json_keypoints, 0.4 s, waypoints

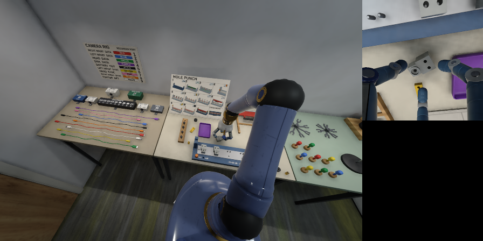R 502 -18 61, 0 0 -100, 62 78 0, 57, tips 0 -37 147, 32 18 146, -32 18 147. Base. Camera 14 164 790, 61 11 -79, 18 -98 0
{"arm": {"points": [502.7, -17.8, 180.9, 478.2, -48.3, 61.1, 526.3, 11.9, 60.7], "thumb": [0.0, -36.6, 147.0], "index": [31.5, 18.4, 146.5], "middle": [-31.5, 18.3, 146.5]}, "base": [0.0, 0.0, 0.000]}

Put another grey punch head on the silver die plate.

{"arm": {"points": [502.4, -16.8, 145.0, 478.5, -46.7, 25.0, 526.8, 12.7, 25.0], "thumb": [0.0, -36.5, 147.0], "index": [32.0, 18.2, 146.4], "middle": [-32.0, 18.1, 146.4]}, "base": [0.1, 0.2, 0.000]}
